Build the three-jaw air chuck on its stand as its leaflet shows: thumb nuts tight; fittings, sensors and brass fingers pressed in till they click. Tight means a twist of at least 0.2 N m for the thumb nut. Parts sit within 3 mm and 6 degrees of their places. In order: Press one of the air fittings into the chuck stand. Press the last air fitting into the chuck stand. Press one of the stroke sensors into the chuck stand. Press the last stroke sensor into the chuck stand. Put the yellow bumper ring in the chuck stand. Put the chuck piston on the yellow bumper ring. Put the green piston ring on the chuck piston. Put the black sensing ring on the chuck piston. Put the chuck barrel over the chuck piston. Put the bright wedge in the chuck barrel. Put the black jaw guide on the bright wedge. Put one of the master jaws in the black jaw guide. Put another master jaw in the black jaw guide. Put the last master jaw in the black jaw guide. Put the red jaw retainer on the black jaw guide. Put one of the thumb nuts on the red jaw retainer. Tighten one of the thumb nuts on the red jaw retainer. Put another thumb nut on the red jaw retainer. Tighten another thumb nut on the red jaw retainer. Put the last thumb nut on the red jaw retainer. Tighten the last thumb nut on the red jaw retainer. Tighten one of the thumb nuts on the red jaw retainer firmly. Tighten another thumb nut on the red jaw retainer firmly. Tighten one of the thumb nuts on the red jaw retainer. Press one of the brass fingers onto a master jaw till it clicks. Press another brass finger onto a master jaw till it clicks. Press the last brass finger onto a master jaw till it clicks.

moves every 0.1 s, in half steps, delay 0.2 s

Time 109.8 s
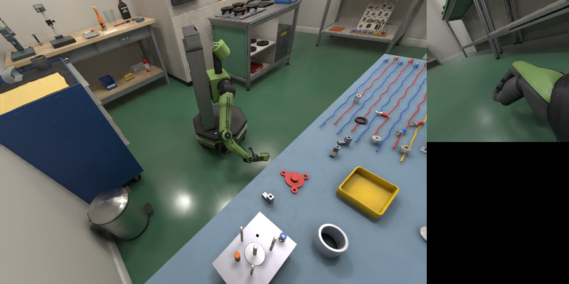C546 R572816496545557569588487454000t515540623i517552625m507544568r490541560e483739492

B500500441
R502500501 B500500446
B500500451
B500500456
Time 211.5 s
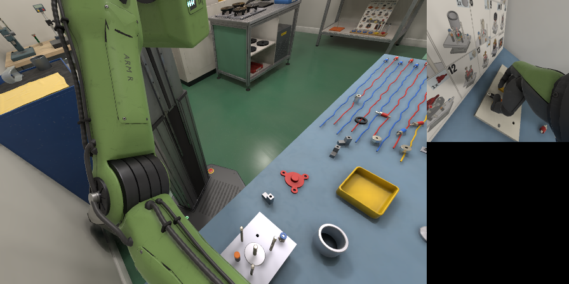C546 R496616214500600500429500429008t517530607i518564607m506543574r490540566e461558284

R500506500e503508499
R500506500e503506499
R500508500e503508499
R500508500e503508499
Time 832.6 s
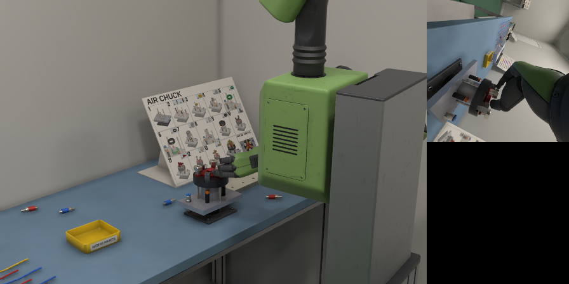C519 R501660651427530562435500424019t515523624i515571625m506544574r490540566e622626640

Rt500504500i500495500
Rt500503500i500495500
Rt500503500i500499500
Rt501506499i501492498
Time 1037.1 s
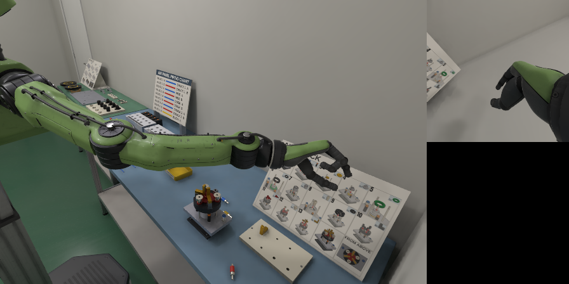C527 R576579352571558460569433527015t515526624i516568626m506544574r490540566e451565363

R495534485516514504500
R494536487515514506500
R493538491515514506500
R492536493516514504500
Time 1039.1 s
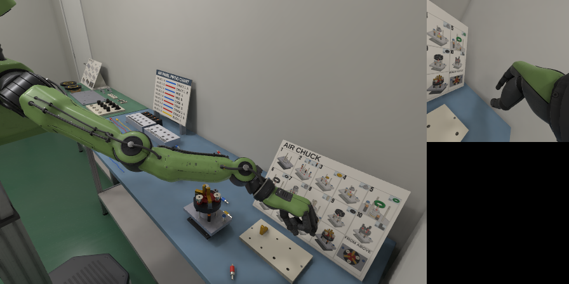C527 R565624356535591478578458454015t515526624i516568626m506544574r490540566e455580381

R485540535514510509500
R483540539515510510500
R482538542515512510500
R482536547515510510500
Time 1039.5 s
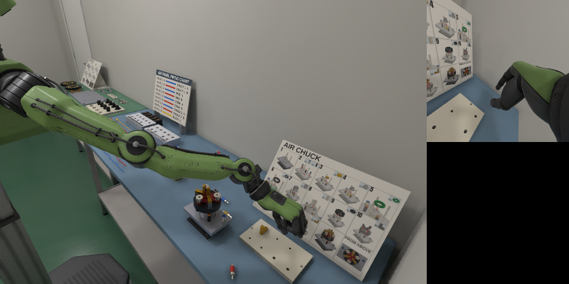C527 R562632363528595484577468445015t515526624i516568626m506544574r490540566e456581386

R483534549515510512500
R481534550515510512500
R479532554515510512500
R479530556515508512500
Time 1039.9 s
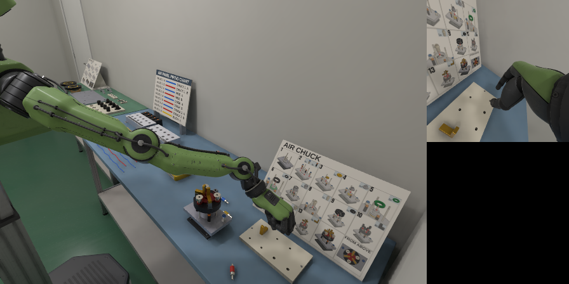C527 R557641374518598494574483435015t515526624i516568626m506544574r490540566e457582394

R479526554513508511500
R481520550511508511500
R484516543509506510500
R488512532508504507500
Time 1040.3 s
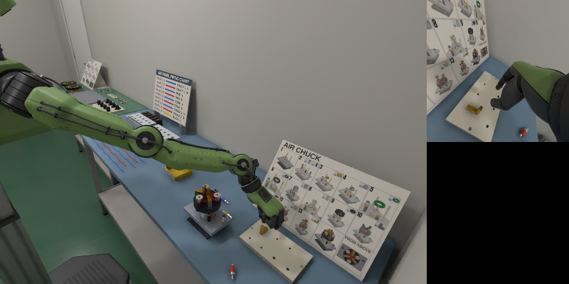C527 R553647386510599503571495430015t515526624i516568626m506544574r490540566e458582400

R493506519
R497502507501500503500
hold
hold
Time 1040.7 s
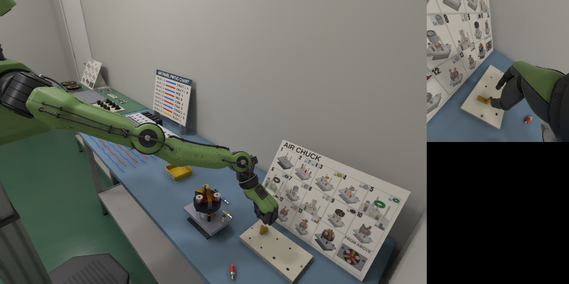C527 R551649391506600506570500428015t515526624i516568626m506544574r490540566e458582403

hold
R500498500
hold
R500502500500498500500
R499510502500496500500
R499514504500494500500
R499514504500492500500
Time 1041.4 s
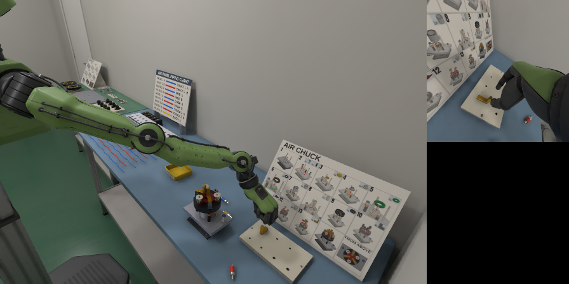C527 R551649390506600506570500429015t515526624i516568626m506544574r490540566e458581403

R499508502500494500500
hold
hold
hold
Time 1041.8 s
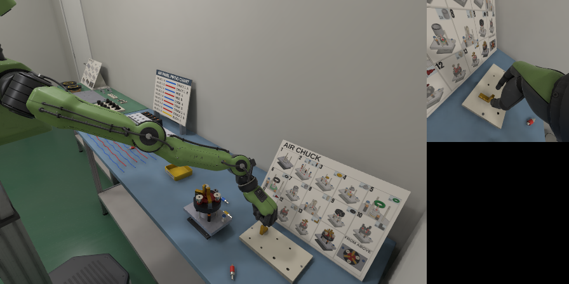C527 R551652391506600507573500432015t515526624i516568626m506544574r490540566e459580404

hold
hold
hold
R499500497
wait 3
R499504502
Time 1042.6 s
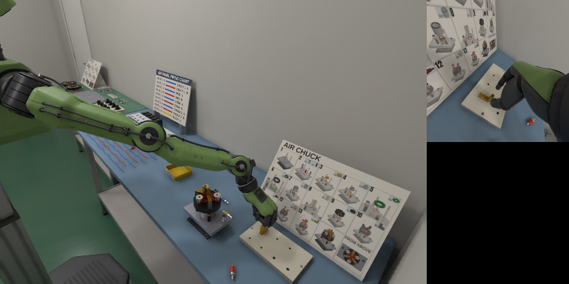C527 R551652391505600506573500432015t515526624i516568626m506544574r490540566e459580404

R499516502e500518500
R499532502e500534500
R500538500e500540500
R503528499e500530500
hold
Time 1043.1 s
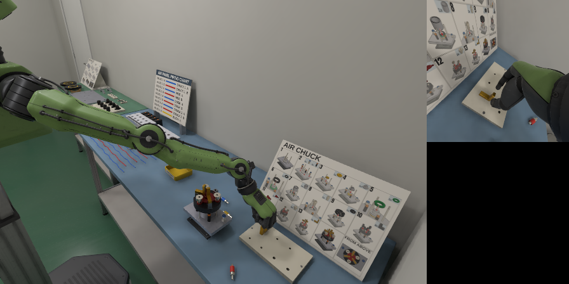C527 R550657391506600506573500432015t515526624i516568626m506544574r490540566e459586404

hold
hold
R497500501
hold
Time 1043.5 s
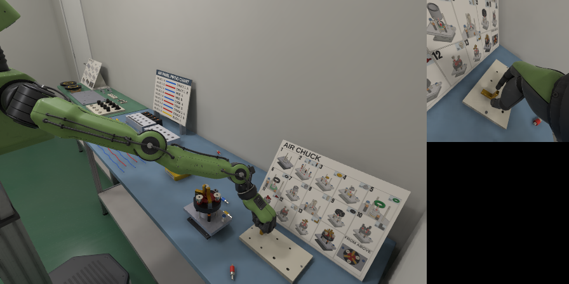C527 R551659391506600507573500432015t515526624i516568626m506544574r490540566e459588404

hold
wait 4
Rt500504500i499496500
Ri499495500
Rt500504500i500495500
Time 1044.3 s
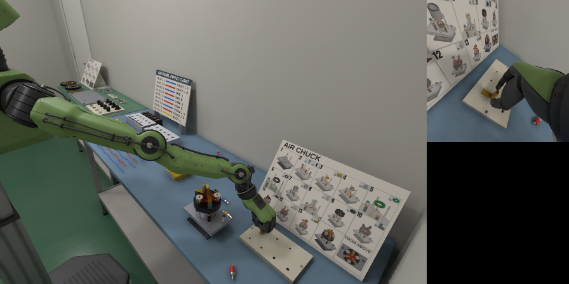C527 R551659391505600506573500432014t515526624i516568626m506544574r490540566e459588404

Rt500504500i500494500
Rt500504500i501494500
Rt500504500i501494500
Rt500504500i501494500
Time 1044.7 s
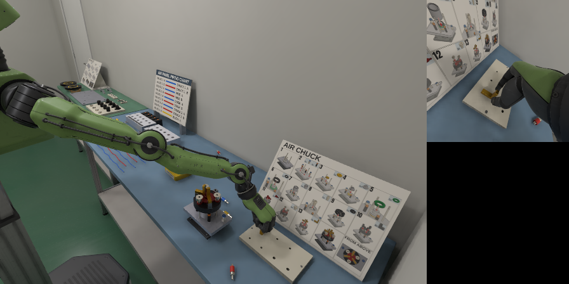C527 R551659391505600506573500432007t515531624i515562626m506544574r490540566e459588404

Rt500502500i500499499
Rt501503499i501495498
Rt501508497i501491496m500500497r500500498
Rt501511496i502488496r500500497
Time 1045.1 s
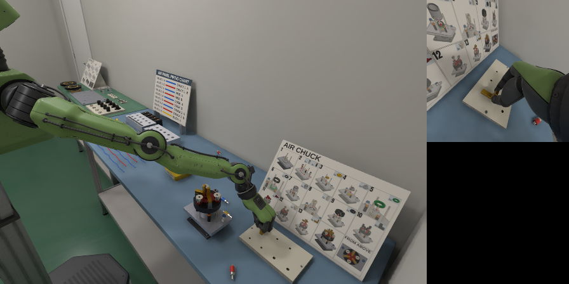C527 R551659391505600506573500432002t515534625i516558626m506544574r490540566e459588404

hold
Rm500500497r500500497
Rm500500497r500500497
Rm500500497
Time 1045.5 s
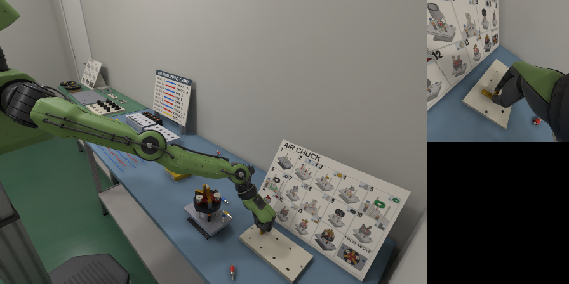C527 R551659391505600506573500432001t515535624i516557625m506544571r490540563e459588404

Rm500500497r500500497
R499492502e500492500
R499478502m500500497r500501497e500478500
R498462499e500462500
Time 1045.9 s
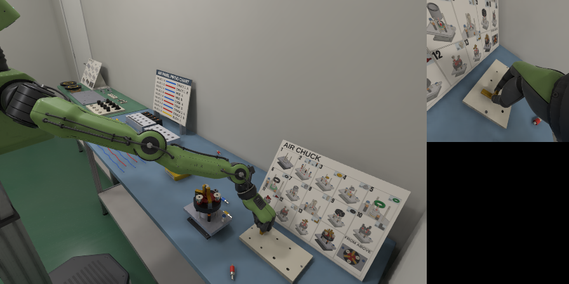C527 R551659391505600506573500432001t515535624i516557625m506544568r490540560e459588404

R498448499m500500497r500501498e500452500
R498440499e503448499
R497444501e503450499
R497450501m500501498r500501499e500454500
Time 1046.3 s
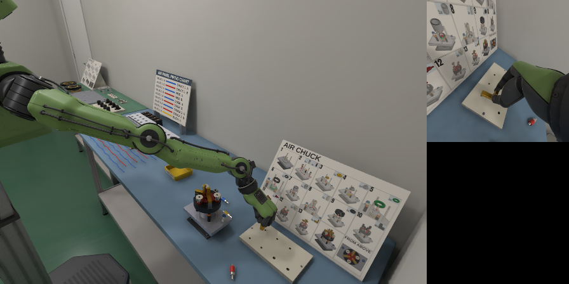C527 R551652391505600506573500432001t515535624i516557625m506544565r490541557e459581404

R497452501e500454500
R497450501e500454500
R498452499e500454500
R498454499e500454500
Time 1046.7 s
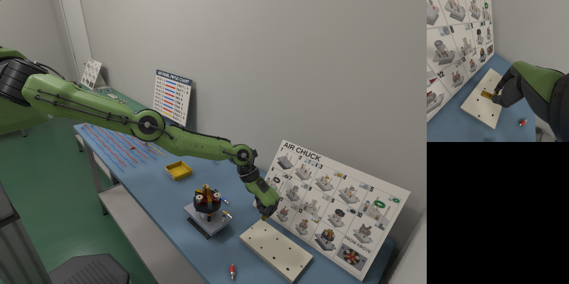C527 R551641391505600506573501432001t515535624i516557625m506545563r490542556e459570404

R498460499e500456500
R497474501e499468502
R497490501
hold
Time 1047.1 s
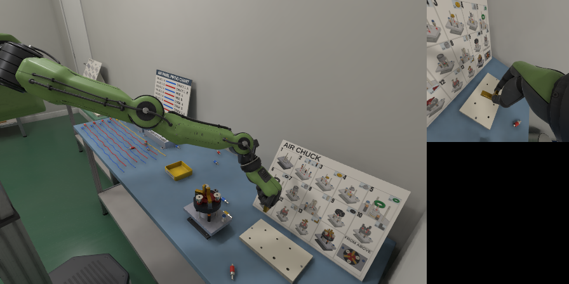C527 R551631391505600506573500432001t515535624i516557625m506545562r490542556e459560404

hold
hold
hold
hold
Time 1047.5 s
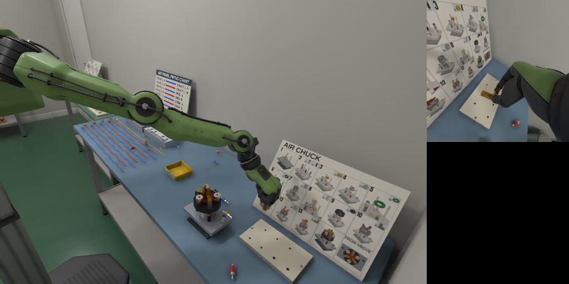C527 R551630391505600506573500432001t515535624i516557625m506545562r490542556e459559404

hold
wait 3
R501494515
R504488536499498497500
R501486554497498497500t502510497r500501500
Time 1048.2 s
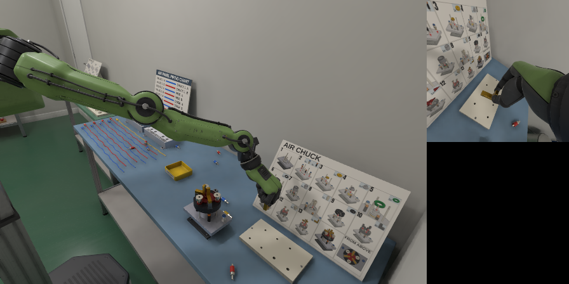C527 R551630392506600507573500432001t515535624i516557625m506545562r490542556e459559404

R494484566497496497500
R486484576500496496500
R476486581501496496500
R462490582501496496500
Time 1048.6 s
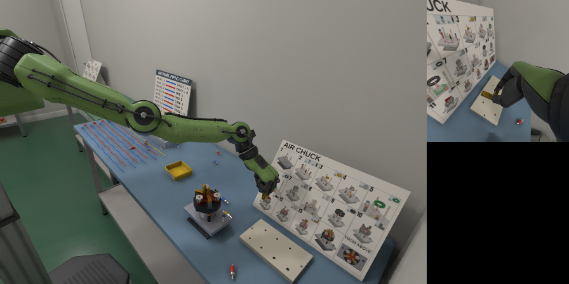C527 R550627405508600505575497434001t515535624i516557625m506545562r490543556e455568404

R452490580
R443492577503496499500
R438492573504496500500
R430494570
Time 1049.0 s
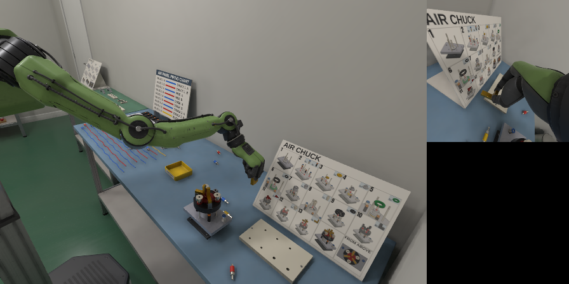C527 R540625422510599506576496435001t515535624i516557625m506545562r490543556e449578402

R424494563504496501500
R421496555504496501500
R420496547506498502500
R425496540506500502500
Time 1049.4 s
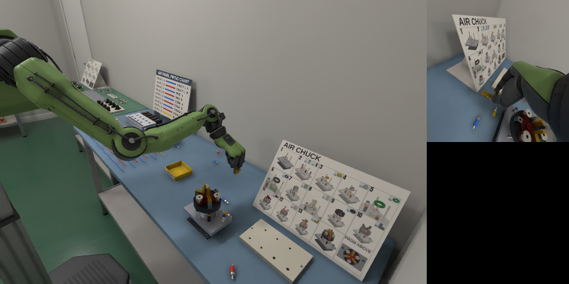C527 R526624433510599508578497437001t515535624i516557625m506545562r490543556e444585400

R432496532506500502500
R441496525504498501500
R448496519503498503500
R458498514
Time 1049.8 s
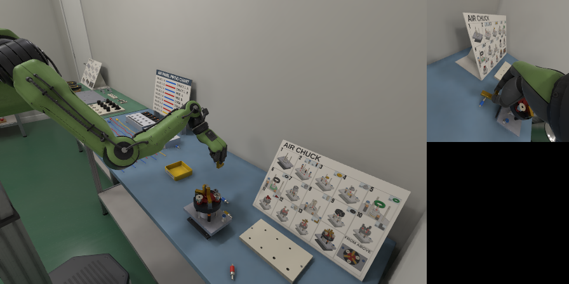C527 R509623441510599512578500438001t515535624i516557625m506545562r490543556e436592396

R468498511
R482498508502500501500
R494498504
hold
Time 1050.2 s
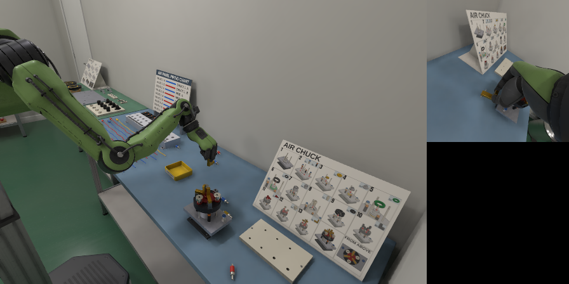C527 R502622443509599514579502438001t515535624i516557625m506545562r490543556e434594395

hold
hold
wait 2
Rt503510497
hold
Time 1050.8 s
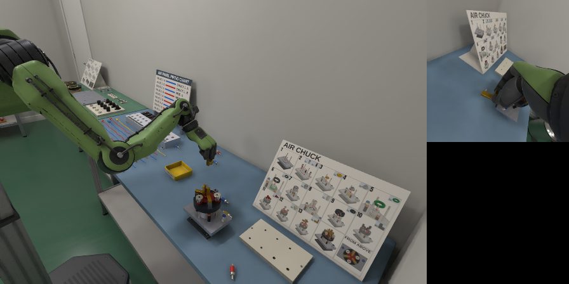C527 R502622443509599514578502438001t515535624i516557625m506545562r490543556e434594395

hold
B500500495
B500500481
B500500462
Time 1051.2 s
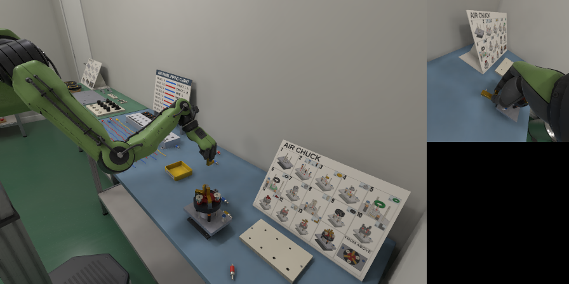C527 R502622442509599514578502438002t516535624i516557625m506545562r490543556e434594395

B500500447
R500500496 B500500442
B500500447
B500500461
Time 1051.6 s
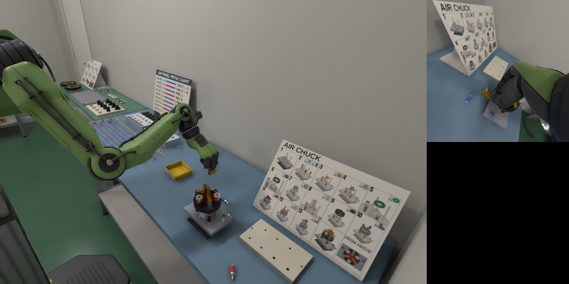C527 R504622419510599512569502428002t516535624i516557625m506545562r490543556e430594381

R500498504 B500500481
hold
R500498504
hold
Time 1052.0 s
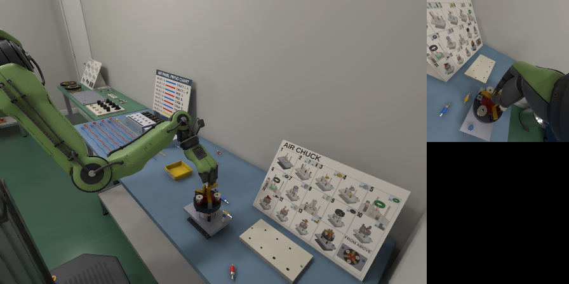C527 R504622407511599512564502423002t516535624i516557625m506545562r490543556e427594375

hold
hold
R500500500
R499508502t500510497e500508500
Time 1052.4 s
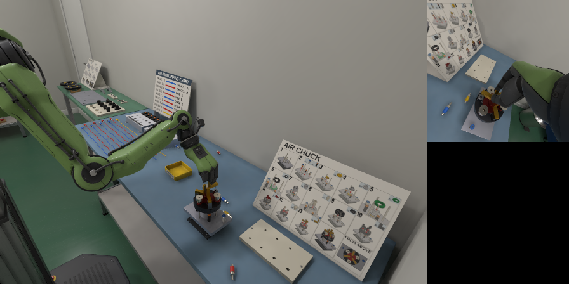C527 R504622407511599512564502423002t516535624i516557625m506545562r490543556e427594375

R499512502e500514500
R500510500
R500502500
hold
